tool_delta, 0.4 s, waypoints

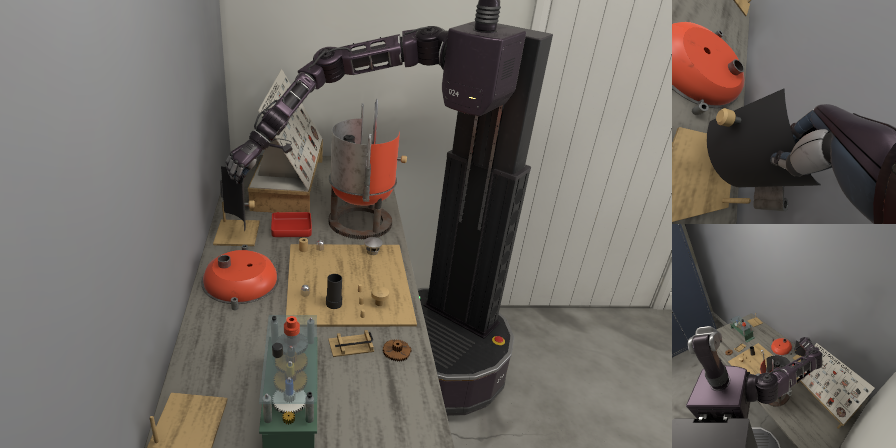R -264 792 1526, -34 93 9, -54 -12 -83, 0, tips 14 36 104, 17 46 105, 4 44 104, -10 42 102, -23 46 91. Base. Camera 983, 1 52 85, 100 -3 0

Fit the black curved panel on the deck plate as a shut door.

R497502490499500499501t503533480i499478488m500491495r501496498l501500500 B500500500
